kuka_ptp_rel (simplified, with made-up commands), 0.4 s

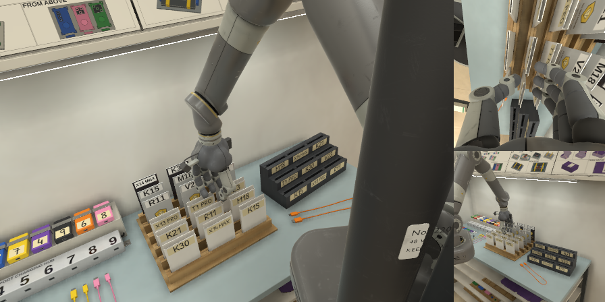R joints -38 27 1 114 -12 40 -8, 456 323 197, 6 4 -100, 79 61 7, 24, tips 0 -29 176, 30 18 178, 0 18 178, -30 18 178. Torso joints 824. Camera -204 263 735, 85 2 -53, -5 -99 -11

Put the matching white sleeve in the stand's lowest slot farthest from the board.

PTP_REL {A1 -6.16, A2 1.88, A3 -2.65, A4 -0.56, A5 0.89, A6 -2.25, A7 12.71}
GRIP(13.3)
SET_thumb({thumb_x 0.0, thumb_y 4.0, thumb_z -1.2})
SET_index({index_x 0.0, index_y -1.2, index_z -0.5})
SET_middle({middle_x 0.0, middle_y -1.2, middle_z -0.5})
SET_ring({ring_x 0.0, ring_y -1.2, ring_z -0.5})
